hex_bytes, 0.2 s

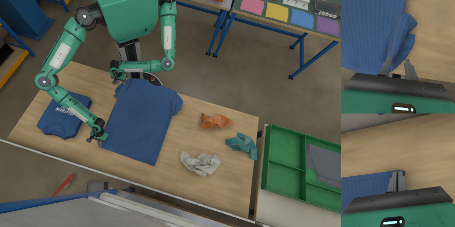R -417 1297 262, -13 89 -45, -96 0 28, 3. L -308 1247 760, 1 100 0, -96 1 28, 35. Base. Camera 2123, 7 93 37, 100 -8 0

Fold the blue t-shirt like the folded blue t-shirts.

800800800800800800F327928208EC800800800B14800800800
